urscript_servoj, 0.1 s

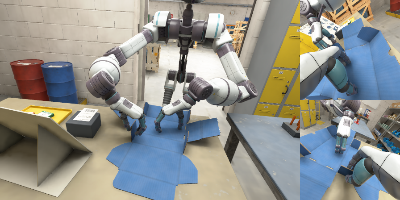R joints 89 25 -60 56 98 -82 -66, 837 -115 56, -14 1 -99, -1 100 1, 23, tips 22 36 153, 30 79 155, 6 79 154. L joints 64 30 -44 98 60 -70 -20, 717 33 22, 1 -1 -100, -45 90 -1, 87, tips 20 -1 152, 30 -109 154, 5 -109 154. Torso joints 460. Base. Camera 1394 99 498, -87 -23 -44, -28 96 6
servoj([1.5532, 0.4366, -1.0431, 0.9755, 1.7064, -1.4384, -1.1502]) # right
rq_move(206) # right
set_thumb([0.022, 0.036, 0.153]) # right
set_index([0.030, 0.079, 0.155]) # right
set_middle([0.006, 0.079, 0.154]) # right
servoj([1.1151, 0.5185, -0.7695, 1.7108, 1.0483, -1.2245, -0.3526]) # left
rq_move(69) # left
set_thumb([0.020, -0.001, 0.152]) # left
set_index([0.030, -0.109, 0.154]) # left
set_middle([0.005, -0.109, 0.154]) # left
set_torso([0.460])
set_base([0.000, 0.000, 0.0000])

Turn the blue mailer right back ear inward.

servoj([1.5554, 0.4325, -1.0433, 0.9671, 1.7053, -1.4389, -1.1551]) # right
rq_move(213) # right
set_thumb([0.022, 0.039, 0.152]) # right
set_index([0.030, 0.075, 0.154]) # right
set_middle([0.006, 0.078, 0.154]) # right
servoj([1.1058, 0.5148, -0.7747, 1.6965, 1.0494, -1.2130, -0.3665]) # left
rq_move(75) # left
set_thumb([0.021, -0.006, 0.153]) # left
set_index([0.030, -0.109, 0.155]) # left
set_middle([0.005, -0.110, 0.154]) # left
